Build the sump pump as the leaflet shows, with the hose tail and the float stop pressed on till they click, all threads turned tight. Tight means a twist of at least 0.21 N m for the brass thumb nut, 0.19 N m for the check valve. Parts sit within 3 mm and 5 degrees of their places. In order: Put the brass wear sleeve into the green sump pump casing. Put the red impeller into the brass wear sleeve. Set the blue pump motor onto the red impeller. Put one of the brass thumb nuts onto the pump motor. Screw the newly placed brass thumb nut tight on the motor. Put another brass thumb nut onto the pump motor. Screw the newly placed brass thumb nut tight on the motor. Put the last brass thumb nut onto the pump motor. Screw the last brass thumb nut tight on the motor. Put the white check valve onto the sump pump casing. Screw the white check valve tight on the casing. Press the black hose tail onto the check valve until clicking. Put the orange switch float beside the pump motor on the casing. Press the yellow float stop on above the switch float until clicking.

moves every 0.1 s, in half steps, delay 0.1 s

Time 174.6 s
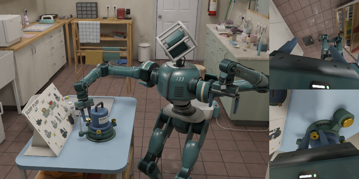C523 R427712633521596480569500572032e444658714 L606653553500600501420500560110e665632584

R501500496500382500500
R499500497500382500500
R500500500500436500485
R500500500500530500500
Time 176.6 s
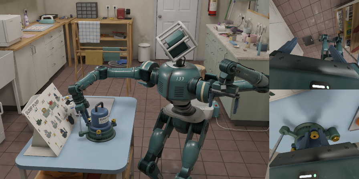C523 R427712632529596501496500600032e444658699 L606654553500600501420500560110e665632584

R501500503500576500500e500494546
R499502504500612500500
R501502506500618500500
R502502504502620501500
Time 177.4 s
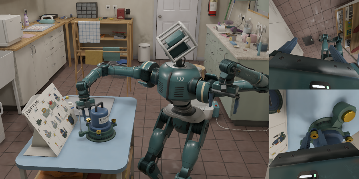C523 R428712633511596473592501539026e445658719 L606654553500600501420500560110e665632584

R498498499500440500500
R495498497500398500500
R497502498498388499500
R498500496498382499500
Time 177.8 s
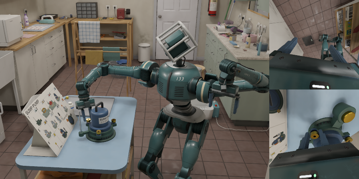C523 R427712633517596477581500559032e445657716 L606654553500600501420500560110e665632584

R499500497500382500500
R501498496500382500500e497494423
R501500496500386500485
R501500498500454500500
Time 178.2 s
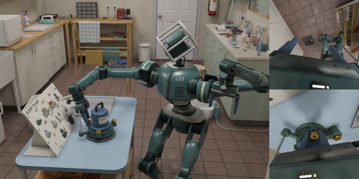C523 R427712632530596498505500600032e444657701 L606654553500600501420500560110e665632584

R501502503500548500500
R499502504499602502500
R501502506500618500500
R502502504500618500500e507496575
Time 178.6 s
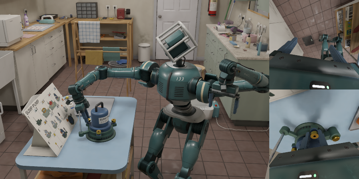C523 R427712632529596494520500598027e444658704 L606653553500600501420500560110e665632584

R502502504502618501500
R502502504501614498500
R503502502500610500500
R503502502500558500510
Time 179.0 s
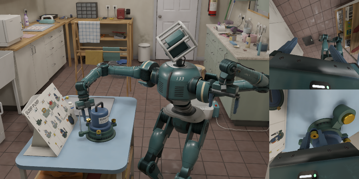C523 R428712633513596474589501546027e445657718 L606654553500600501420500560110e665632584

R499502502501472498506
R497500501501412498500e491496460
R498498496498388499500
R498498496498382499500
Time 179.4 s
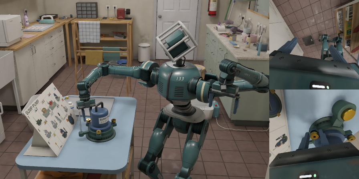C523 R427713633515596475586500551033e445657718 L606654553500600501420500560110e665632584

R498500496500382500500
R498500496500386500500
R501500496500390500500e500494432
R501500498500410500500
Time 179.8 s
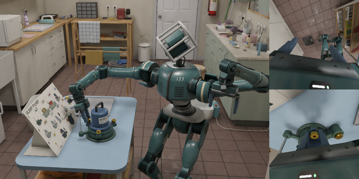C523 R427712632529596495515500599033e444658703 L606654553500600501420500560110e665632584

R498500499500454500500
R498500499500488500500
R500500500
hold
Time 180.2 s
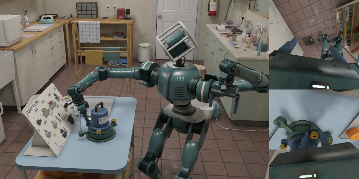C523 R427712632529595508474500597033e444657695 L606654553500600501420500560110e665632584

R500500500500518500484
R500500500500562500500
R501502503500600500500
R502502504500612500500
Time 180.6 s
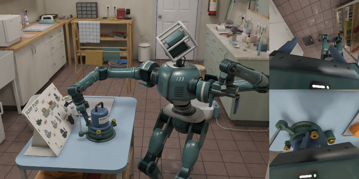C523 R427712632530595502495500600027e444657699 L606654553500600501420500560110e665632584

R502502504502614501500
R503502502502612501500e510490567
R503502502500612500500
R503502502501610498500
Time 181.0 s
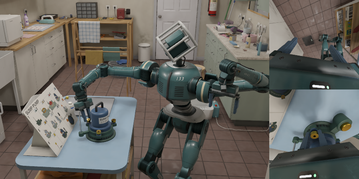C523 R427712633520596478573501569027e444657714 L606654553500600501420500560110e665632584

R503502502501580498510
R500502500501500498506
R497500498500426500500
R497500498500392500500
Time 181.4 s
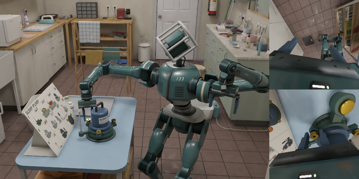C523 R428712633508596472596500529033e446657720 L606654553500600501420500560110e665632584

R497498498500384500500
R498500496499384497500e492494429
R499500494499382497500
R501498496500382500500
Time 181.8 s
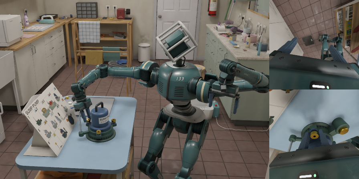C523 R427713632527595488542500591033e444657708 L606654553500600501420500560110e665632584

R499500497499398502485
R500500500499482502500
R501500503500570500500
R501500506500612500500
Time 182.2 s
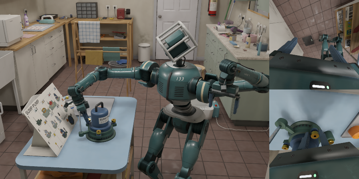C523 R427712632529596504485500599033e444657697 L606654553500600501420500560110e665632584

R501500503500616500500e503496570
R502500504500616500500
R502500504500616500500
R503500502501614498500
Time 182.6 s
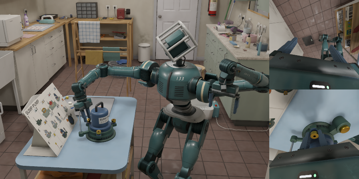C523 R427712633522596480566501575027e444657713 L606653553500600501420500560110e665632584

R503500502501604498510
R502500501501534498506
R498500499500448500500
R497502498500400500500e492496458
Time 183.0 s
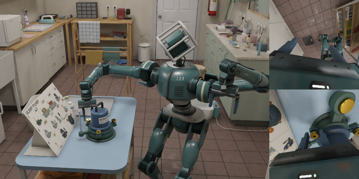C523 R428712633507596471597500523033e446657721 L606654553500600501420500560110e665632584

R497500498501386498500
R498496496500384500500
R501500496498382499500
R499500497498382499500
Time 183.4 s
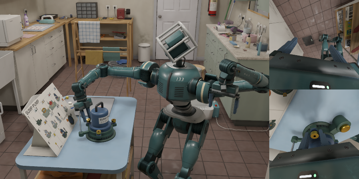C523 R427712632525596485550500586033e444657709 L606653553500600501420500560110e665632584

R499502497500384500485e501494431
R499500497500444500500
R500500500502540501500
R498500503501600503500
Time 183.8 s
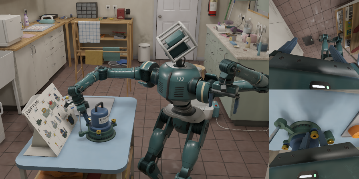C523 R427713632530595506481500598027e444657697 L606654553500600501420500560110e665632584

R499500504499618502500
R499500504500620500500
R502500504500618500500e508494566
R502500504502616501500
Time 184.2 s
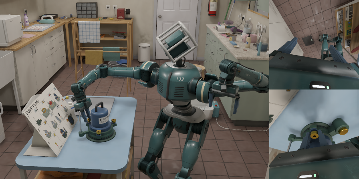C523 R427713632524596482559500581027e444658711 L606654553500600501420500560110e665632584

R502500504500612500500
R503500502500566500510
R499500502501482498506
R497500501501416498500
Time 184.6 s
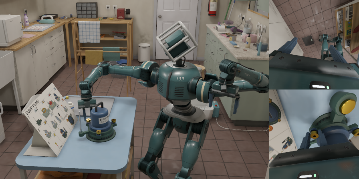C523 R428713633506596471598501522031e446657721 L606654553500600501420500560110e665632584

R497500498498390499500
R498500496498384499500e491494438
R498500496498382499500
R499498494500382500500
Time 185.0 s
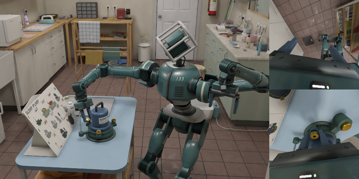C523 R427713633524596483558500582033e444657711 L606654553500600501420500560110e665632584

R501500496500382500500
R499500497499412502484
R500500500500502500500
R501500503500582500500
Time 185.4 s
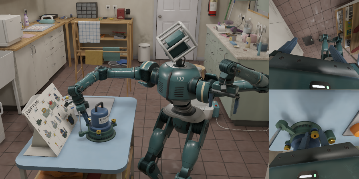C523 R427712632529596506481500598028e444657696 L606654553500600501420500560110e665632584

R501500503499614502500e501498573
R502500504502618501500
R502500504500618500500
R502500504500614500500
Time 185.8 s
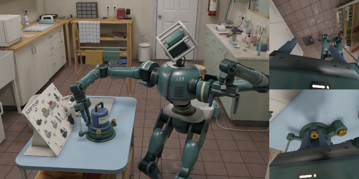C523 R427712632525596485552500585027e444657710 L606653553500600501420500560110e665632584

R503500502501612498500
R503500502501594498510e510490536
R502500501501516498506
R498500499500436500500
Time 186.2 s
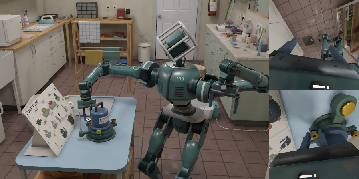C523 R428712633506596471598501522032e446657721 L606654553500600501420500560110e665632584

R497502498501396498500
R497500498501384498500
R498500496498384499500
R498500496498382499500
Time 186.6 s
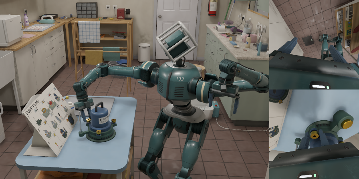C523 R427712633522596481564500576033e444657712 L606654553500600501420500560110e665632584

R499500497500382500500e497494423
R501500496500390500485
R501498498500464500500
R499500502499556502500
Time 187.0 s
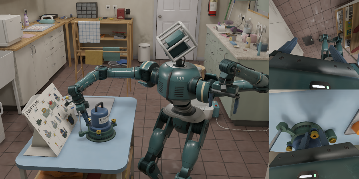C523 R427712632529595505483500598030e444657697 L606653553500600501420500560110e665632584

R501500503499606502500
R499500504500618500500
R502500504500618500500e507494572
R502500504500618500500
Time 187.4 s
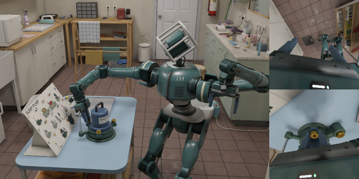C523 R427712632526596487543500590026e444658708 L606654553500600501420500560110e665632584

R503500502500614500500
R503500502500608500510
R502500501501550498507
R499500502501464498500
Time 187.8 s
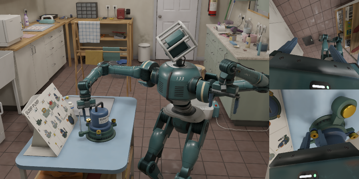C523 R428712633510596472594501535026e446657721 L606654553500600501420500560110e665632584

R497500501500408500500
R497500498500388500500e492494448
R498500496500384500500
R498498496500382500500
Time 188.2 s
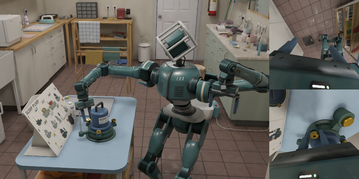C523 R427713633520596479571500570033e444657714 L606654553500600501420500560110e665632584

R499500497499386497500
R501500496498392499500
R501500496500416500500
R500500500500458500500
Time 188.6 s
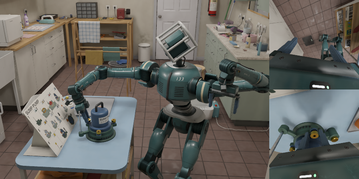C523 R427712632530595502493501600033e444657699 L606653553500600501420500560110e665632584

R499502502
hold
hold
R500500500502548501484
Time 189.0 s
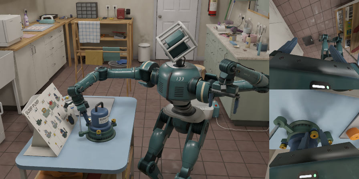C523 R427712632529595507474501597033e444657696 L606653553500600501420500560110e665632584

R499500502502596501500e499498555
R499500504500612500500
R502500501500612500500
R503500502500614500500
